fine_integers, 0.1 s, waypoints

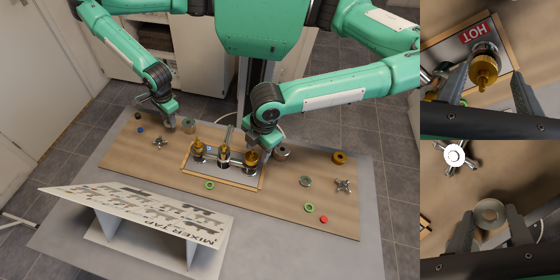R 485 -246 61, 1 0 -100, -50 -87 0, 41. L 578 101 129, -1 0 -100, 59 81 0, 56. Base. Camera 993 107 730, -56 -21 -80, -30 95 -4
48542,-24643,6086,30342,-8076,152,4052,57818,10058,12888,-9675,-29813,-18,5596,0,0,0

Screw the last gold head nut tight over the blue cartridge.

49594,-22052,10245,30316,-8029,71,3118,56240,13670,14973,-5744,-30836,16,5596,1,3,0
